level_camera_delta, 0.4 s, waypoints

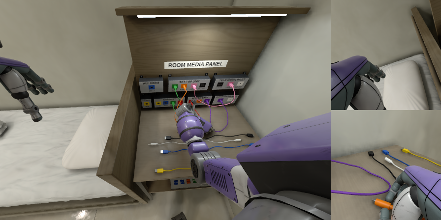R 262 579 412, 42 84 35, 70 -5 -72, 6, tips 19 32 106, 18 61 108, 6 44 74, -10 40 66. L -321 190 217, 0 100 0, 45 0 -89, 96, tips 15 12 123, 21 -106 124, 4 -106 125, -13 -107 122. Base. Head -27 46. Camera 1377, 0 72 70, 100 0 0

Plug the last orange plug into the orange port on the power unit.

R501502499500500500495t499503501i501494500m500500500r500500500 L500499500
